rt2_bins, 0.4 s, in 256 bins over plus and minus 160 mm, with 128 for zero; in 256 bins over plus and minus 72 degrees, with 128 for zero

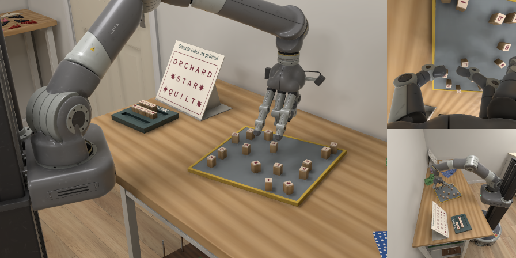R 669 56 84, -5 -4 -100, -73 -68 6, 21, tips 0 -23 158, 30 125 157, 0 21 160, -30 125 157. Base. Camera 45 -1201 748, 24 87 -44, 95 -30 -5

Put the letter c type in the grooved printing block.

0 189 72 123 129 127 134 220 128 128 128 128 128 128 128 128 128 128 128 128 128 128 128
